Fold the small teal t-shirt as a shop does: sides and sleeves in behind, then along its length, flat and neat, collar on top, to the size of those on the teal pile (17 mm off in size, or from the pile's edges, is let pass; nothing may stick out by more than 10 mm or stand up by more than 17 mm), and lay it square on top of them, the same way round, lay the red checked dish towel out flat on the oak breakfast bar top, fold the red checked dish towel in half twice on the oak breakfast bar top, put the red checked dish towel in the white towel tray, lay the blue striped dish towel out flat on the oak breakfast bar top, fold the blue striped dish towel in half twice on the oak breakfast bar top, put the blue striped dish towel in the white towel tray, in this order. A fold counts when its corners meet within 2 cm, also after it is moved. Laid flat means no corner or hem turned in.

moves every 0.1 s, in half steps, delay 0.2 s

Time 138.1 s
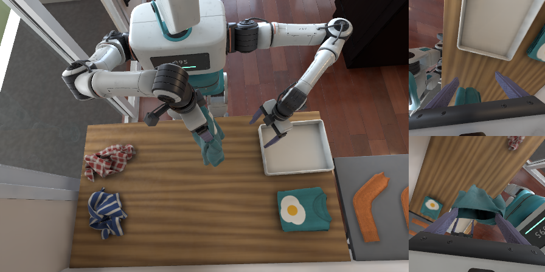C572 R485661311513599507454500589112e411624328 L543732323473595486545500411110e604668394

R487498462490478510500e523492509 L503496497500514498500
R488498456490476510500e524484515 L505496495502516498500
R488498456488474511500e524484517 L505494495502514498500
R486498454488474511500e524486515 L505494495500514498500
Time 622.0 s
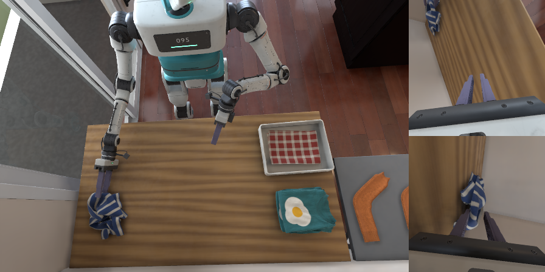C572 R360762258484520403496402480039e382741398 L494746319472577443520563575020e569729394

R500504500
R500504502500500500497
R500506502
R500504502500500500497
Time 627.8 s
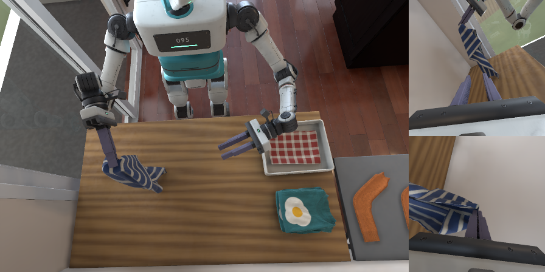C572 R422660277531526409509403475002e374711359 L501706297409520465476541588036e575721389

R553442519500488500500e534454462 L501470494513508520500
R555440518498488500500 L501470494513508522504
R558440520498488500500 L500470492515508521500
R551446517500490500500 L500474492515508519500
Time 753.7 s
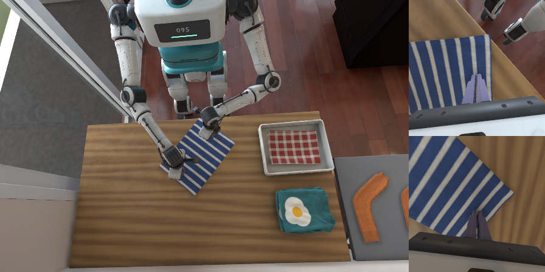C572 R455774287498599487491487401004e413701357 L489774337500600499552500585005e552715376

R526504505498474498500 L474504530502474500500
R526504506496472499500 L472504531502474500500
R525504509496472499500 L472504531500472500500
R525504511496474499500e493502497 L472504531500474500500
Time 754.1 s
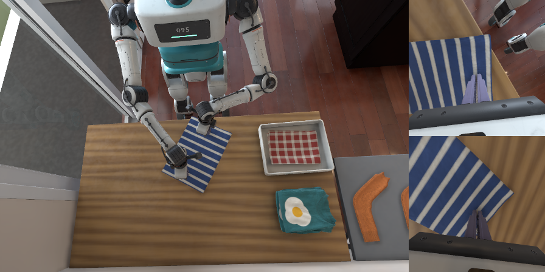C572 R459774287501599485508485401004e414702357 L485774342500600500536500593005e550718377

R525504513498474498500 L472504531502474502500
R526504515498474498500 L470504529502474502500e485506499
R529504518498474498500 L471504527500474500500e488496492
R529504518498474498500 L471504525500472500500e483500496
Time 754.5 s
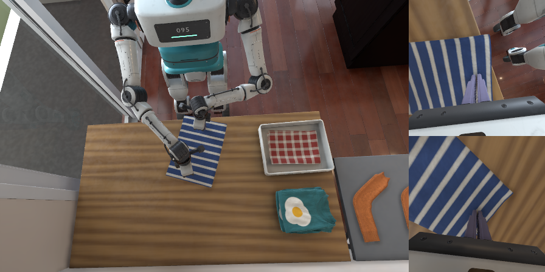C572 R465774289506598483530482406004e412703357 L478774349500600500514500599005e545722378

R529504518498474498500 L470504523500472502500e481502496
R525504519498474498500 L473504518502476502500e484496491
R515504513500484498500 L482504512502484500500e490496492
hold
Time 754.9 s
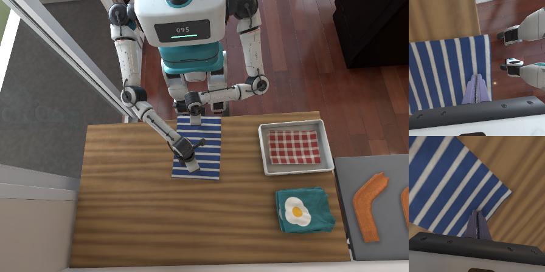C572 R471774292509598482546480413004e412704358 L473774353500600499497501600005e542721377

hold
hold
hold
R500480500 L500480500e506484488
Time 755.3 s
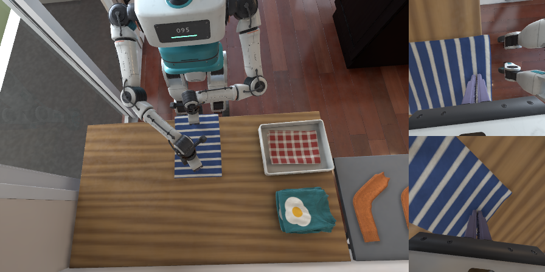C572 R473774294511598482551479417004e411704358 L470774355500600500490500599005e541721376

R500456500 L500456500e508464474
R500442498 L502444500e510456469
R500448502 L502448502e508458472
R500468500 L500468500e504472483
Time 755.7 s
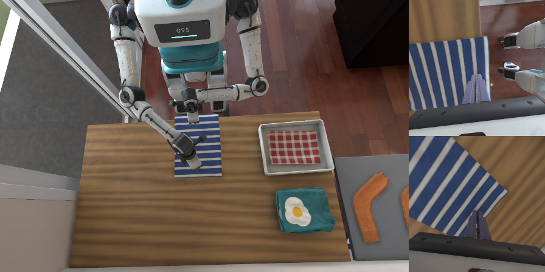C572 R473767294511598482551479417004e410703357 L470768355500600500490500599005e541717373

hold
hold
hold
hold
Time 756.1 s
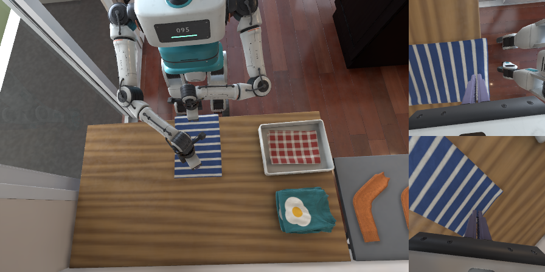C572 R473762294511598482551479417004e409700356 L470762355500600500490500599005e542711369

hold
R500500502
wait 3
B496500500
B485500500
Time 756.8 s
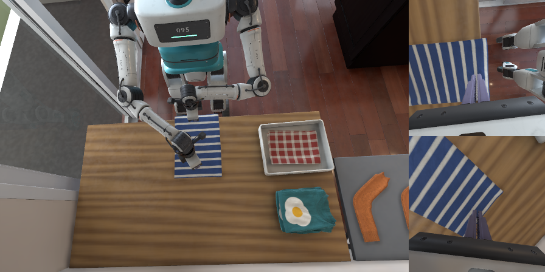C572 R473762294511598482551479417004e409700356 L470762355500600500490500599005e542711369

B470500500
B457500499
B448500499
B444500500
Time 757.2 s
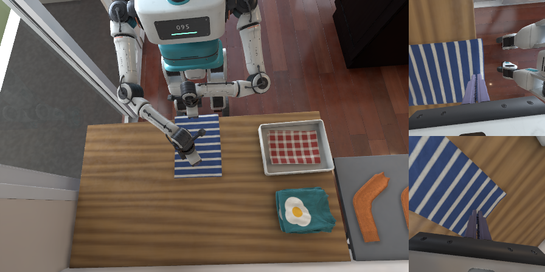C572 R472762300511598483551480417004e409700362 L470763361500600501490499599005e542711376

B446500500
B453500499
B463500499
B477500500
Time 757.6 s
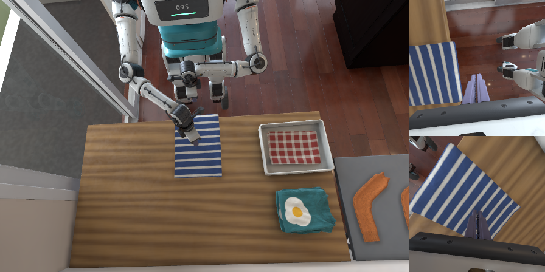C572 R471761327511598482551479417004e407700391 L468762388500600500490500599005e540711405

B492500500
hold
hold
hold
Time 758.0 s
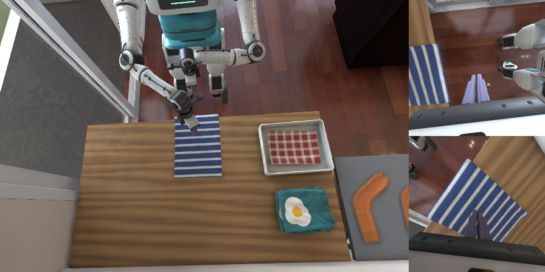C572 R470761336511598482551479417004e407700398 L468762397500600500490500599005e540711411

hold
hold
R498500502498500498505 L502500498498500500504
R487500517488504494500 L512500491485504499500e522486497
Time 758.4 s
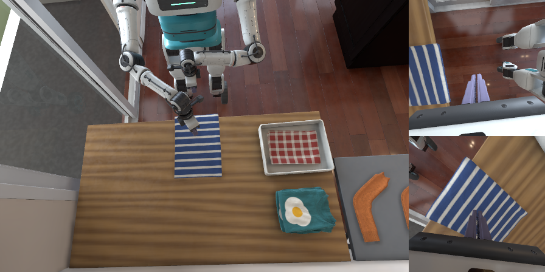C572 R470762335511598482551479417004e407700397 L468762396500600500490500599005e540711410

R473500535479508490508 L526500486473506500507e540474495
R469498544475510489500 L531500483467508501500e546480502
R469496544473510490503 L531500481466508502510
R471498543475508487500 L531500481467508499500
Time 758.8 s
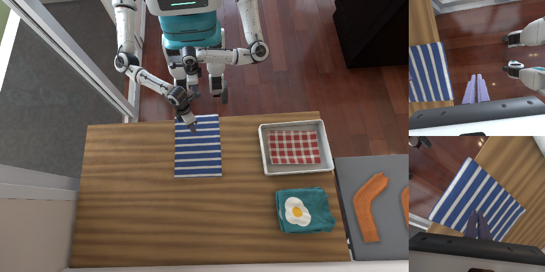C572 R467762339514595474547470417012e396705400 L471763394500599489492511599005e544708410

R471498543475508487504 L529500481467508499504
R471498543475508489500 L529500481467508499500
R473498543475508489504 L531500483467508501504
R471498543475510487500 L531502481467508501500
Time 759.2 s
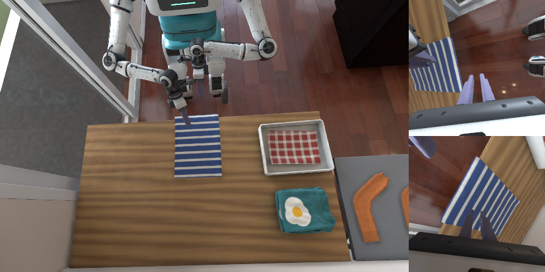C572 R459761350520585451537447424019e375715412 L478762389498592461499539592019e556707414

R471498543475510487503 L531500481467508499504
R471498543473510490500 L531500481465508500500
R470498541473510490504 L529500481465508500503
R470496541473508490500 L529500481467508501500
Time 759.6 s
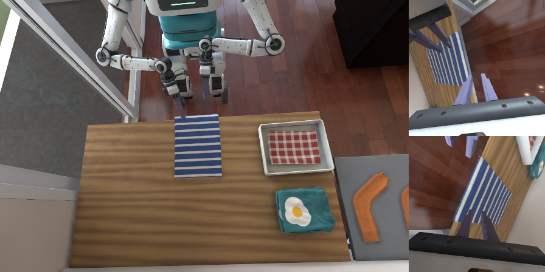C572 R453760360523571433525429434026e364720426 L485762385494579439504561579027e565707420

R472498539473508490503 L528500479467508501503
R480508523473508490500 L516508482467504501500e515512523
R491518506474506492500 L505514485467500501500e493524514
R496524499474506494500 L498518484470498503500
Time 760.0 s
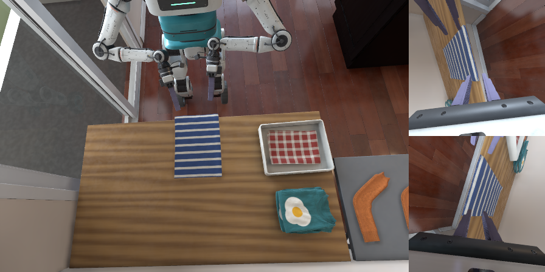C572 R447760369524554419515416448033e357724440 L491763381489561422508579561033e571708426

R498524500472506496505 L498518484470498503505
R498522500472506496500 L499518486468498503500
R496522501474504494500 L499518486468498503500
R496522501474504494500 L499518486470498503500
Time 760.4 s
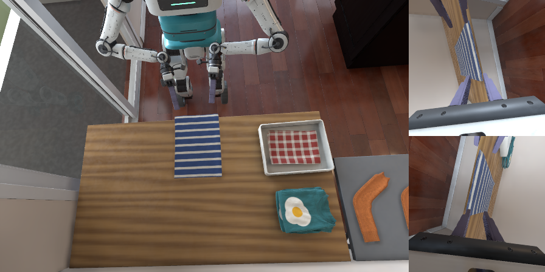C572 R446765369522535409509406466038e359730448 L491767378489541409506591540038e568716429

R498522500472506494505 L499518486470498505505
R498522500472506494500 L499520486470498505500e462532506
R496522501474504495500 L499520486470498503500e458532505
R496524501474504495500 L499518486470498503500e455534508
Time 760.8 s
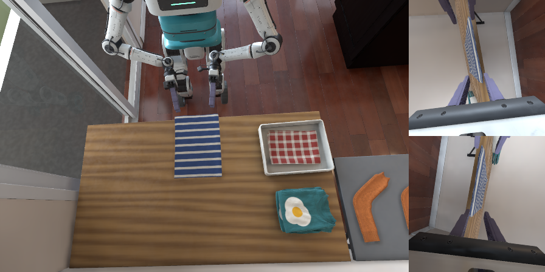C572 R445770370519517403504401483043e363733451 L491771375490520403502598520043e563722432

R498522500476504493500 L499518486472498502500
R500512500485504495500 L500510492484498502500
R500504500496502499503 L502504498496498501503
hold
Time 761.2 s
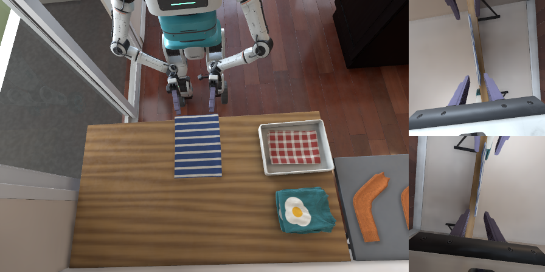C572 R445775370517497401499400503043e371738452 L490775372491497400500600497043e553729433

R498500500
L500500500
hold
hold
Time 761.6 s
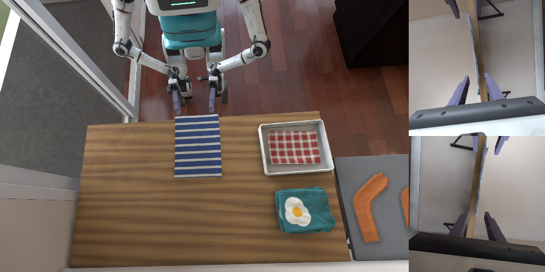C572 R444775370516494401499400505046e372739453 L490775372492495400499600495046e552730434

hold
hold
R500500498
hold
R500498498
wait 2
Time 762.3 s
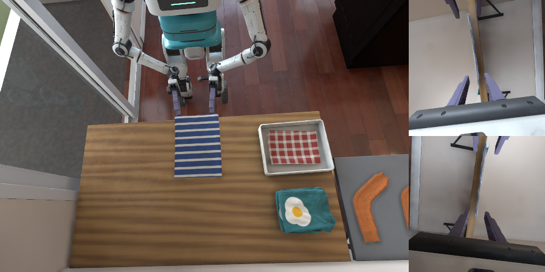C572 R444775370516495401499400505046e372739452 L490775372492495400500600495046e552730434

hold
R502500483 L502498481
R502498465500500500497 L502498465500500500497
R501496459 L503496458
R500496465 L500496465
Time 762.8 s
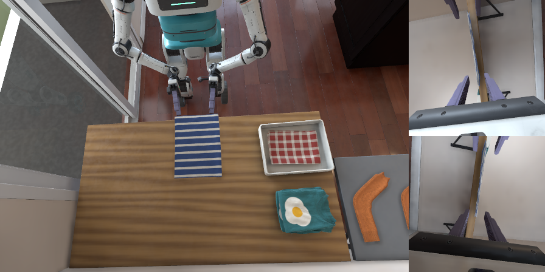C572 R445775368516495401499400505046e373739452 L490775370492495400500600495046e552729433

R500494482 L500494482
R502492498500500500496 L500490498
R501490504 L500490502500500500496
R500492502500500500496 L500492500
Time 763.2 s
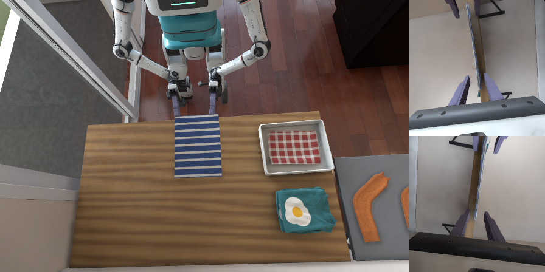C572 R445774361516494401499400505039e374738449 L491774363492495400500600495043e553728431

R499496496 L500496498500500500496
R499500494500500500496 L501500496
R501508496 L501506496500500500496
R502512498500500500496 L500512498
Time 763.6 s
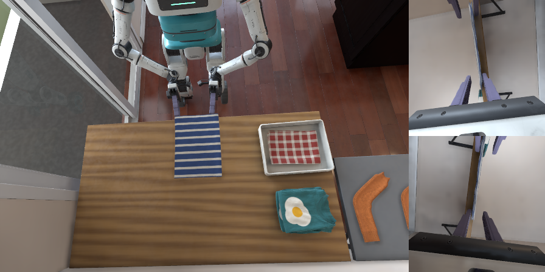C572 R445772361516495401499400505035e373738449 L491773363492495400500600495035e553727431

R500508500 L498510500500500500496
R500504502500500500496
L500500500500500500496
R500500500500500500496
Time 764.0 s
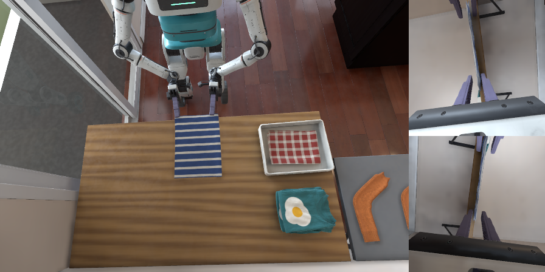C572 R445774360516494401499400506027e374738448 L491774362492495400500600495027e552728431

L500500500500500500496
R500500500500500500496
L500500500500500500496
R500500500500500500496
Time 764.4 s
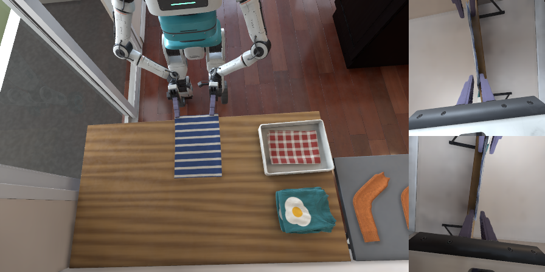C572 R445774361516494401499400506015e374738448 L491774362492495400500600495019e552728431

L500500500500500500496
R500500500500500500497
L500500500500500500497
R500500500500500500497
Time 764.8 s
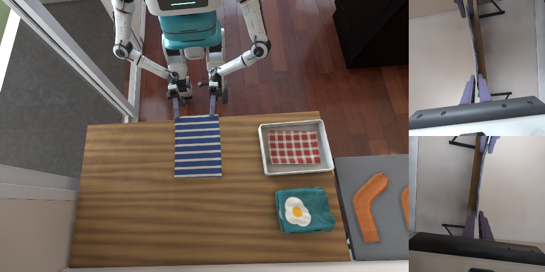C572 R445774361516494401499400506005e374738448 L491774362492495400500600495011e552728431

L500500500500500500497
hold
hold
R500500500500500502500
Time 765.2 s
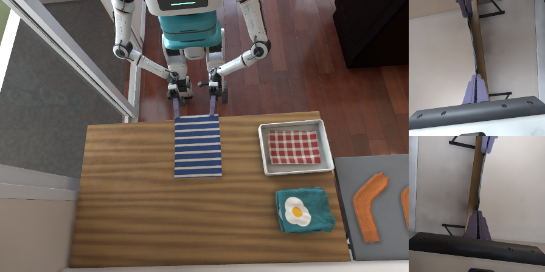C572 R445774361516494401499400506003e374738448 L491774362492495400500600495003e552728431

R500498500500500502505 L500496500
R500486498504500501500 L500486500504500499505e510486490
R500474498506500501500e478488495 L502474498506500499500
R500468498506500501500 L502470498506500499500
R500470500506500499500 L500470498504500501500
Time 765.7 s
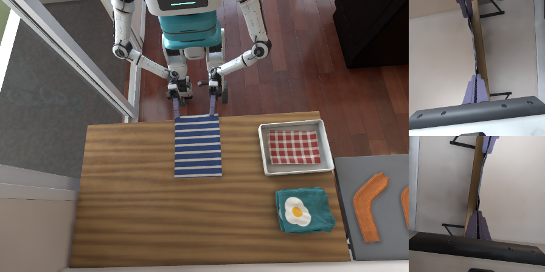C572 R445772360516497401500400503003e372737448 L491772362492497400500600497003e554725429

R500482500 L500482500502500502500
hold
L500500500
hold
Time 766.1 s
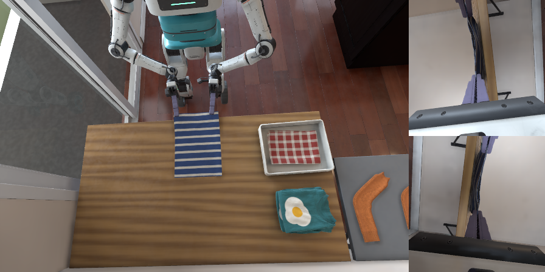C572 R445767360516500401500400500003e369736448 L491767362492500400500600500003e557723429

hold
hold
R501474494506500501500 L501474494508500500500
R500448490513500501500 L500448490515500501500
R499438488516500500500 L499440488515500501500e535458482
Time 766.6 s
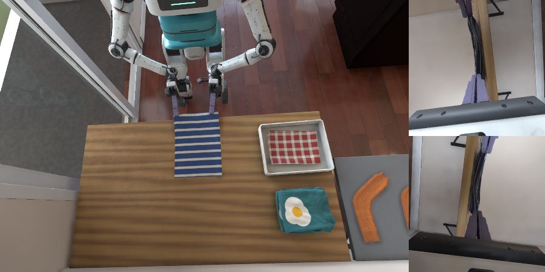C572 R445765360516502401500400498003e368735448 L491765362492502400500600502003e559722428

R499440488515500501500 L501440487515500501500e529458481
R501440485513500501500 L501440487515500501500e528460486
R501438487513500501500 L501438487515500501500e524460487
R501430485515500501500 L500432484512500499500e521458485
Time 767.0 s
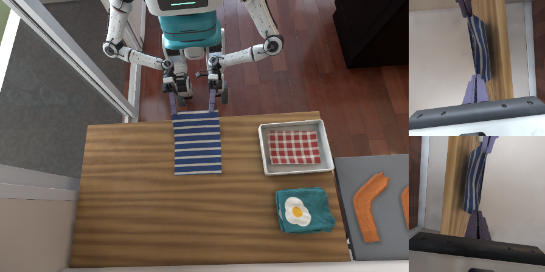C572 R445753357516512402501401488003e364732446 L491753359492513401499599513003e564715425

R500424482512500499500e493476461 L500422482510500500500e519454483
R502420481512500499500e500476453 L502418481511500502500e516452482
R502418481513500501500 L502418479511500502500e514450480
R502418481513500501500 L502418479512500499500
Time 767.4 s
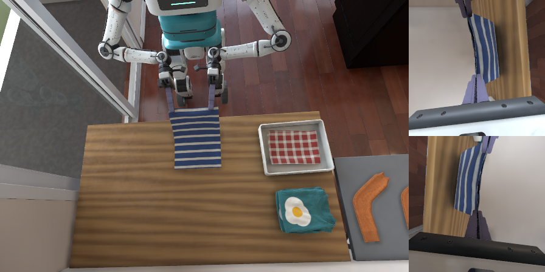C572 R445735353516523404501403477003e362726437 L491735355491523403499597524003e570702421

R500422480510500500500 L502420481512500499500
R500432484508500500500 L500432484508500500500
R501444487508500500500 L501444485506498501500
R501448487506502501500 L501448487506498501500
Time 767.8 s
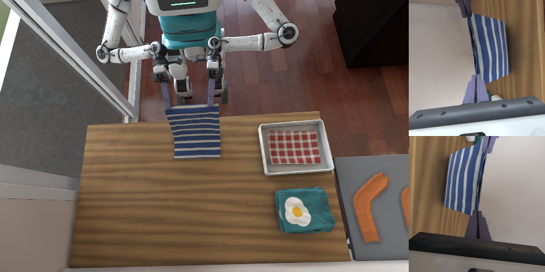C572 R445719350516530406501405469003e364723429 L491719352491531405499595531003e572694418

R501448487506502499500 L499448488506500501500e504460489
R501448487506500499500 L499448488506500501500e499458488
R499448488506500501500 L502450489506500501500
R499456494504500501500 L501456496504500501500
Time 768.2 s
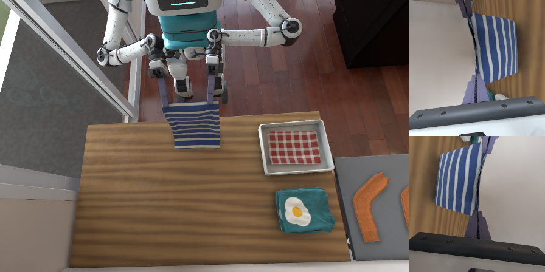C572 R445706347516536408501407464003e369717418 L491706348492536407499593536003e572684415

R500462502504500501500 L500462502504500501500
R501464506504500499500 L499464504504500499500
R499464504504500499500 L499464504504500499500
R499472506 L499474506
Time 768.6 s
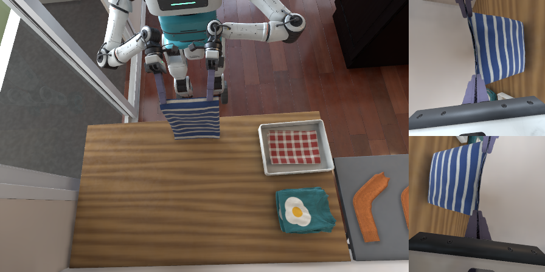C572 R445697346516539409501408460003e373712412 L491697348491539408499592539003e572678413

R500482508 L500482508
R500484508 L500484508
R500486508 L500484508
R499492504 L499492506
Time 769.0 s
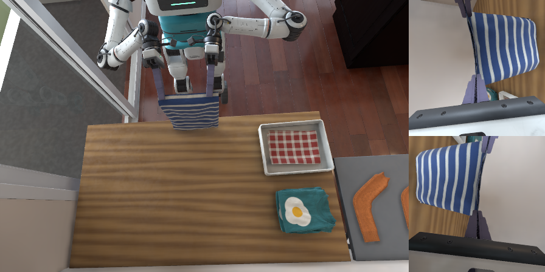C572 R445692348516540410501409459003e374710410 L491692350491540409499591541003e571676413

hold
hold
hold
hold
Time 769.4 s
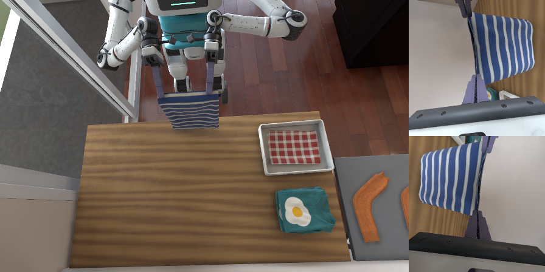C572 R445691349516540410501409460003e375709409 L491691351491540409499591540003e571675413

hold
hold
hold
hold
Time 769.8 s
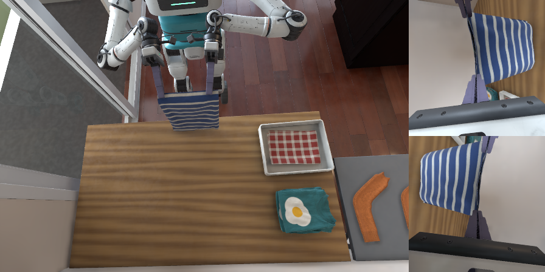C572 R445691349516540410501409460003e375709409 L491691351491540409499591540003e571675413

hold
hold
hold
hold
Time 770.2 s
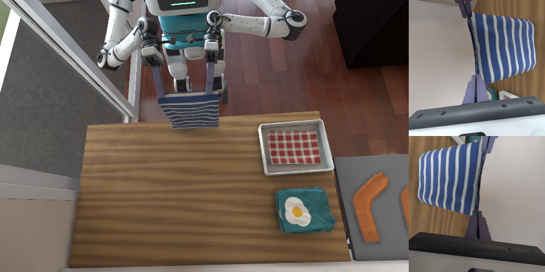C572 R445691349516540410501409460003e375709409 L491691351491540409499591540003e571675413

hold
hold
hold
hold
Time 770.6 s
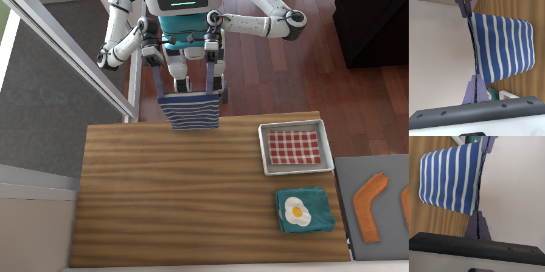C572 R445691349516540410501409460003e375709409 L491691351491540409499591540003e571675413

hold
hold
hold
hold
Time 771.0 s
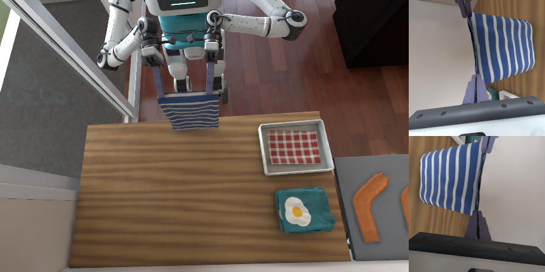C572 R445691349516540410501409460003e375709409 L491691351491540409499591540003e571675413

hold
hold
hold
R499510506 L499510504
R500520510 L500520508
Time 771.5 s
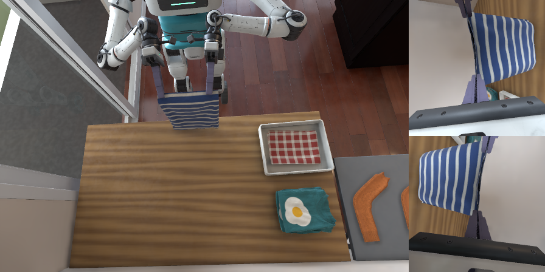C572 R445691349516540410501409460003e375709409 L491691351491540409499591540003e571675413

R501524512 L499524513
R500526508 L500524508
R499522486 L501522487
R500518465 L502518465e505502503
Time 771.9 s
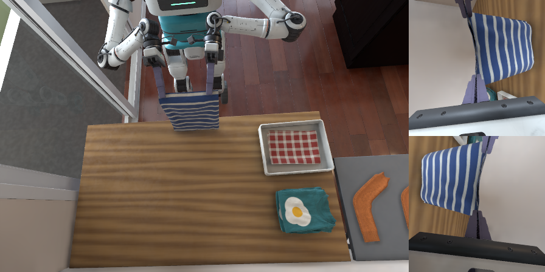C572 R445696351516540410501408460003e373712411 L491696353491540409499591540003e571678413

R502516454498500500500 L502516454498500500500
R502516452 L502516452
R502520452498500500500 L502522452498500500500
R504526452498500498500 L501526451
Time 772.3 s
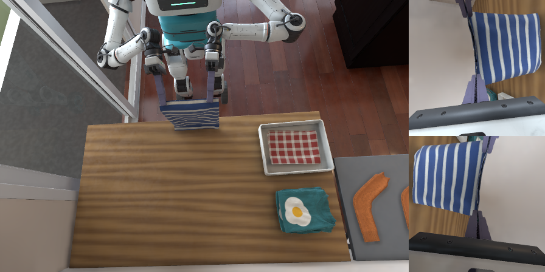C572 R445699343515539409501408460003e372713412 L491699345492539408499592540003e572679413

R503530450496500499500 L503528450498500498500
R501530451 L504530452496502499500
R501532457498498500500 L503532456
R502534463 L502534463
